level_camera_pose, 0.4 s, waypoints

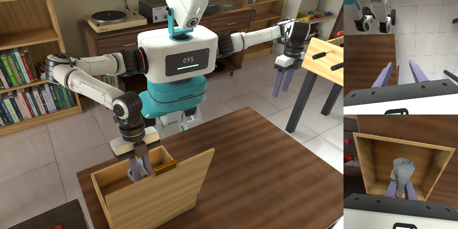R -81 628 466, 12 97 -22, 87 0 50, 22. L 470 574 902, 0 100 0, 81 0 59, 60. Base. Camera 718, 0 62 79, 100 0 0
R480657366512597478587500550022 L617643475500600500581500559060 B500500500

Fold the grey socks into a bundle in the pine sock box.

R479671366513596477586500550062 L617644476500600500581500559060
